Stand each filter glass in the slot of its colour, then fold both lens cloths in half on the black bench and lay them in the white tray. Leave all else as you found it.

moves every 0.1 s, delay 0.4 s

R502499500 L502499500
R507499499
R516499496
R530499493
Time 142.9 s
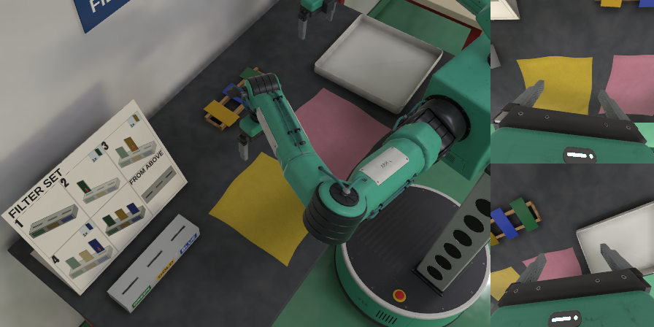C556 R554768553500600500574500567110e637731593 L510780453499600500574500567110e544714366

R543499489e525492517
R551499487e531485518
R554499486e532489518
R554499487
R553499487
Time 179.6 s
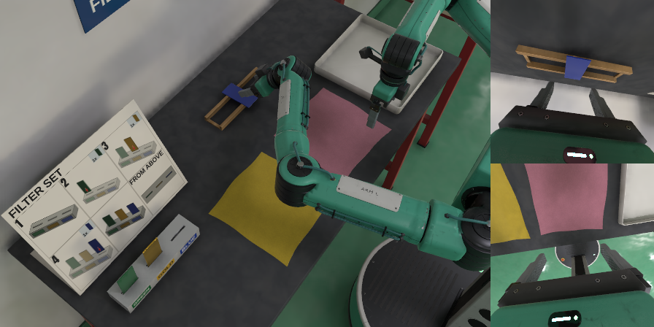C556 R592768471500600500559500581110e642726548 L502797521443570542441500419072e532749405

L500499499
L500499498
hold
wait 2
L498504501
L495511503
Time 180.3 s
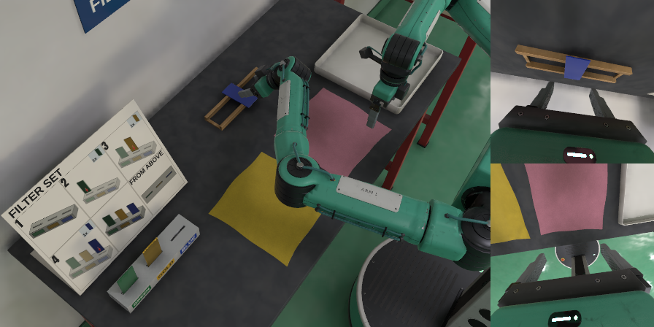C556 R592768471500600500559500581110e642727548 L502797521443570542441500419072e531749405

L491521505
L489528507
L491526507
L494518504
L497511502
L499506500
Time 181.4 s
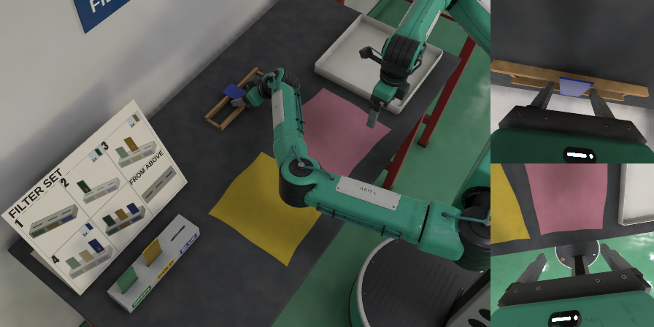C556 R592768471500600500559500581110e642726548 L496813525443570542441500419072e534758410

hold
hold
hold
L502493498500500500490
L503486497
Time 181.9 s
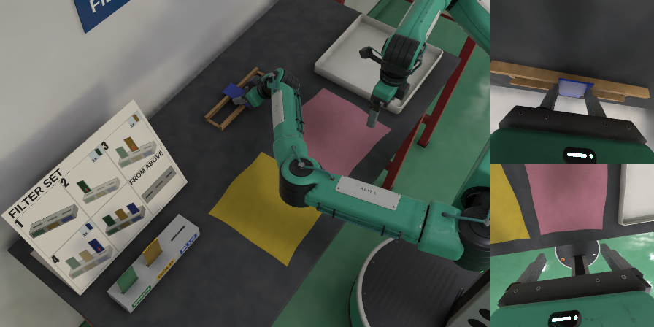C556 R592768471500600500559500581110e642726548 L496813525443571542441500419050e534758410

L503476496e498486499
L503469493501499499500
L500463483506494496500
L495465471511487492500
L488472460516480488500
L483479451520474484500
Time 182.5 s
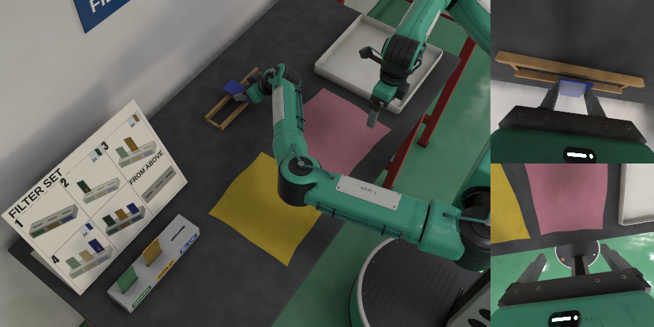C556 R592768471500600500559500581110e642726548 L497803524443571542441501419050e533753408

L481483448522473483500
L481484448522473484500e492507452
L482484447522472484500
L482484448521472483500
L482486447522473483500
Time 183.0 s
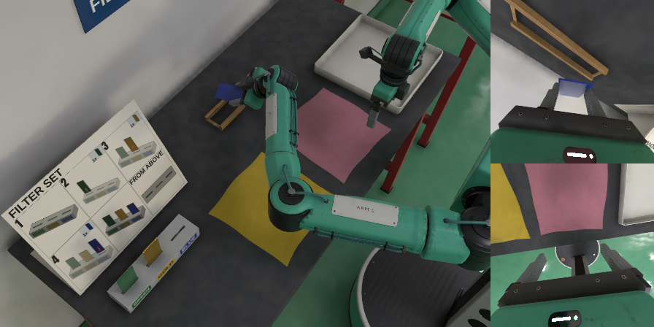C556 R592768471500600500559500581110e642726549 L490789502443571543480538410050e526752385

L482488448522473484500
L482490447522472484500
L483491448521473483500e507505458
L483493448521474484500e509503458
L483494448521473484500
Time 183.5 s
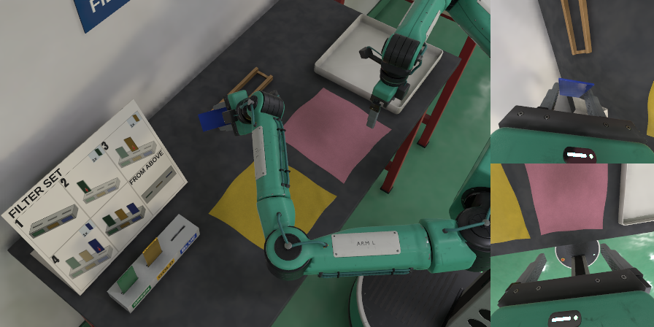C556 R592768471500600500559500581110e642727548 L479781472443570543540569439050e525757358

L483497448521473483500
L483497448522473483500
L483499448522473484500
L484500448521473484500
L484501448521473484500
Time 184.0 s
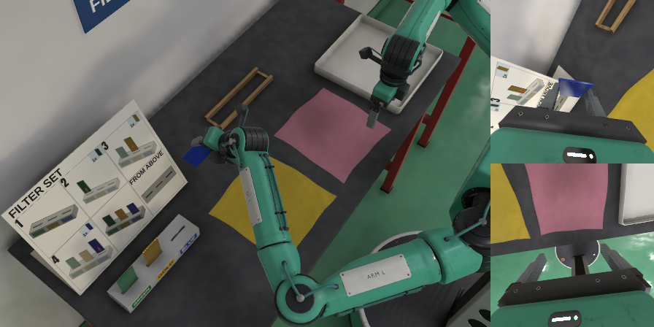C556 R592768471500600500559500581110e642727548 L469778443444571542578562500050e531760334

L484502448521473484500
L486505453521473484500e516495474
L487510458519475485500e515493477
L492516472511485491500e510499486
L497521486
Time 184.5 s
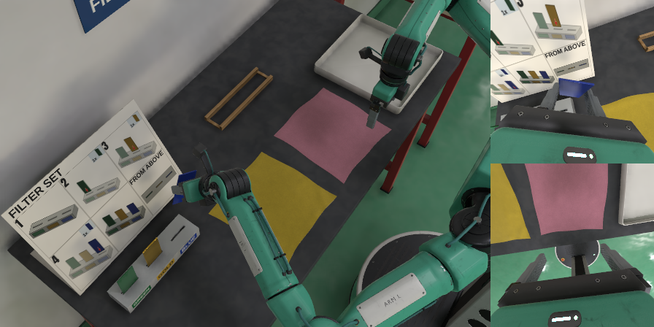C556 R592768471500600500559500581110e642727549 L459779414444571543575523561050e540760314

L499518495
L501510499500500501500
hold
L502500500
hold
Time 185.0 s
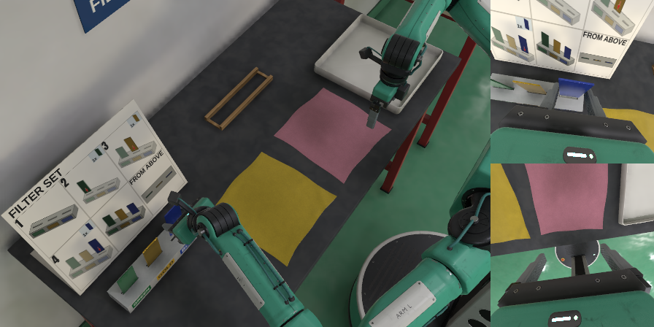C556 R592768471500600500559500581110e642727549 L454789400444571542560500580050e546759307

hold
L501498501
hold
L502497501
L502497502
hold
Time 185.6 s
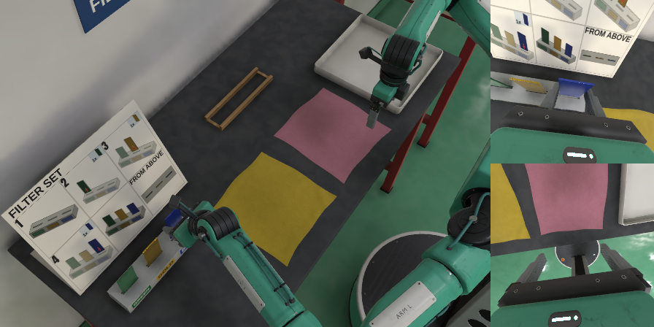C556 R592768471500600500559500581110e642727549 L455790400443571542560500580050e546759306

hold
hold
L502500500
L503502500
L503504500
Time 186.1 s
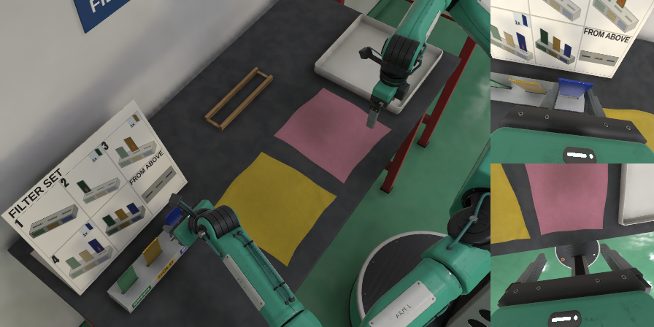C556 R592768471500600500559500581110e642727549 L455789401443571542560500580050e546759307

L502505500
L502507501501500500500
L502508501
L501511500
L502514501
L502512501
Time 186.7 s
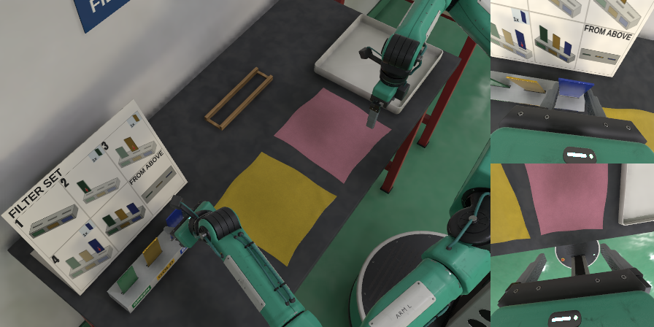C556 R592768471500600500559500581110e642727549 L455792401443571542560500580050e546760306

L502510501
L502506501
L502502501
L502502500
hold
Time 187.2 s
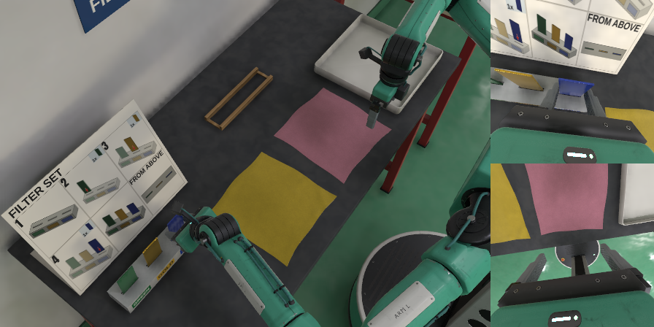C556 R592768471500600500559500581110e642727549 L455799401443570542560500580050e546762306

hold
R498503501500504500460 L502502501500500499522
R494507502500510500460 L503502500
R488513503500519500460 L507497497
R483518505500526500460 L512487492
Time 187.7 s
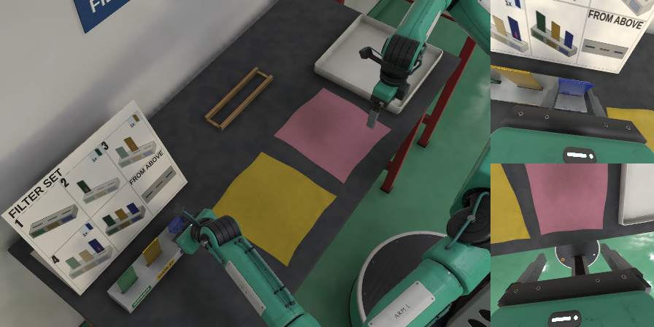C556 R592769471500600500560500580110e642727549 L455800401443570543560500580050e546762306

R481521505500530501471 L523478487
R481522505500531501500 L531473485499502500468
R480522505500531501500e492506495 L537479493495509499500
R479522506500531501500e491506494 L539490506490517498500
R479523507500532500500e491509495 L539499519486523498500
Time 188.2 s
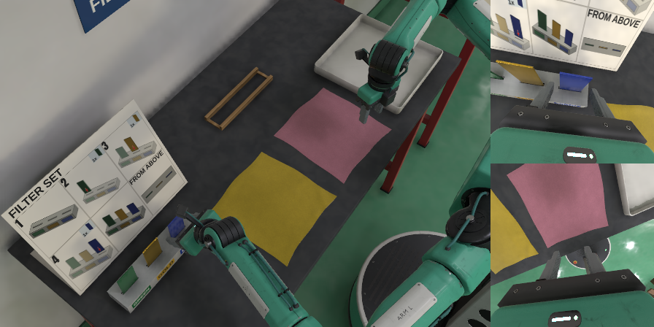C556 R584777473500600500585500552039e640730548 L460796398443570543560500580072e550758301

R479523506500531500500e490510494 L539505527484527498500
R479523505500531501500e490509493 L541508530484528498500
R480522506501531501500 L543508530485528498500
R481521505501530501500 L544508531485527498500e479509527
R482520505500528501500 L543509531485526497500
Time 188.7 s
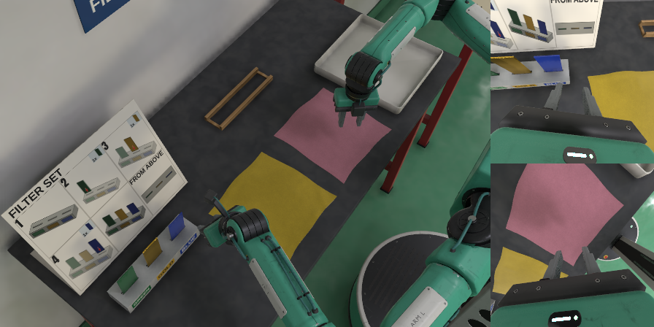C556 R572790476501600500600499494039e635734545 L481792402460580544583512555040e552755299

R487515504500521501500 L538508526484526498500
R492509502500513501500 L535507523484527498500
R497503501500506500500 L534506521484527498500
R500500500500502500500 L533506522484527498500
L534506523484527497500
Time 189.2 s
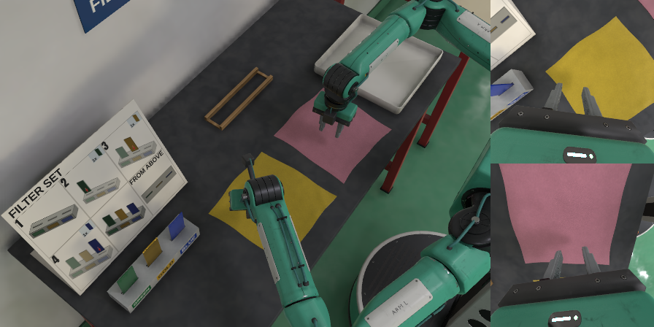C556 R561801479500600500583500444039e630739541 L503797418484593533599517502040e541761313

L533506522485525498500
L526504517488519499500
R502499500 L518502511492512499500
L510501505497506499500
hold
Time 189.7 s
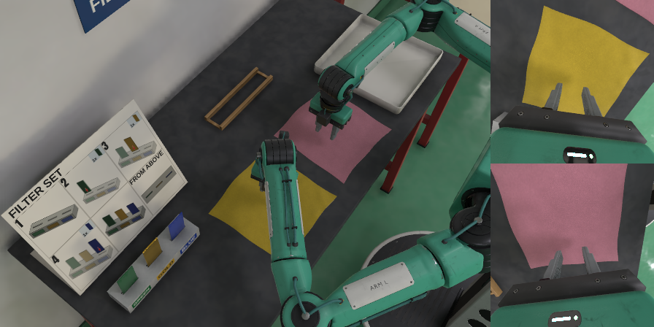C556 R560802479500600500579500439039e629739541 L521801431498600507586505450040e531765336

L501498500500500500500
hold
hold
hold
R502499500 L501500500
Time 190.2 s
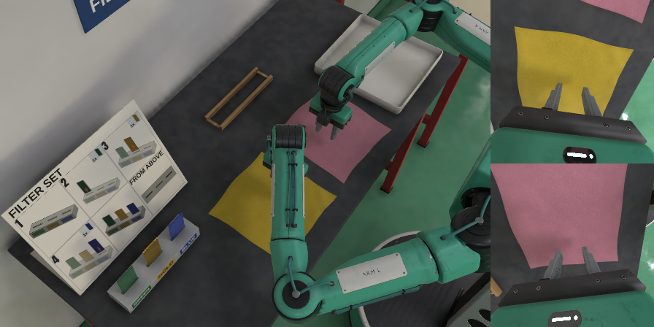C556 R560802479500600500580500439039e629739541 L526802434500600500580500440040e529765342

R503498500
hold
L502499500
hold
hold
B500504500
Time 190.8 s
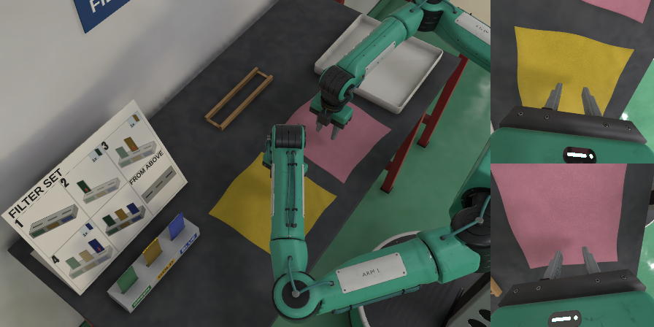C556 R560802479500600500579500439039e629739541 L526802434500600500580500440040e529765343

B500515500
B501531499
B501544499
B501551499
B501552499
B501548499
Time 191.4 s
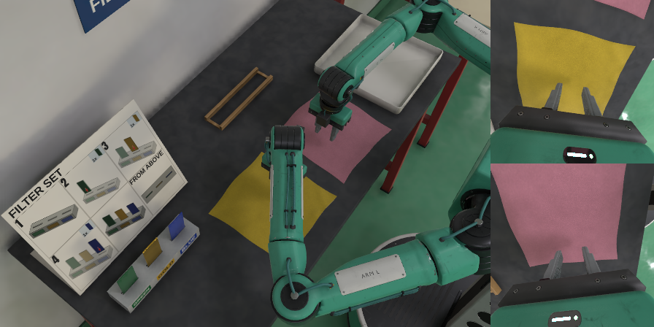C556 R557802474500600500579500439039e625739535 L522802429500600500580500440040e525765337

B501538499
R503499503 B501524500
hold
hold
hold
